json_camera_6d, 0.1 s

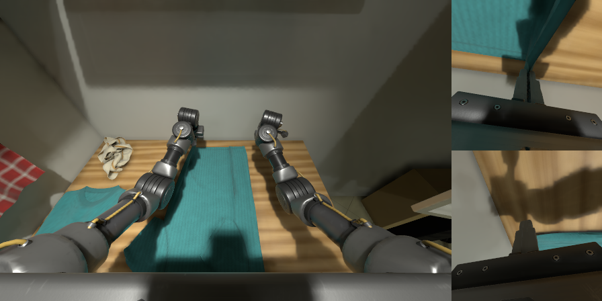R 184 -35 804, 0 42 91, 0 91 -42, 0. L -171 -52 814, -9 42 91, -100 -6 -7, 3. Base. Head 0 49. Camera 662, 0 -66 -75
{"right": {"position": [0.184, -0.035, 0.804], "rotation": [1.000, -0.004, 0.003, 0.004, 0.906, -0.423], "gripper": 0.000}, "left": {"position": [-0.171, -0.052, 0.814], "rotation": [-0.021, 0.908, -0.419, -0.996, -0.055, -0.069], "gripper": 0.003}, "base": [0.000, 0.000, 0.000], "head": [0.000, 0.852]}

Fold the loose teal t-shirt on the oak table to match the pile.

{"right": {"position": [0.184, -0.035, 0.804], "rotation": [1.000, -0.003, 0.003, 0.004, 0.906, -0.423], "gripper": 0.000}, "left": {"position": [-0.138, -0.049, 0.816], "rotation": [-0.039, 0.913, -0.405, -0.989, -0.094, -0.116], "gripper": 0.000}, "base": [0.000, 0.000, 0.000], "head": [0.000, 0.852]}
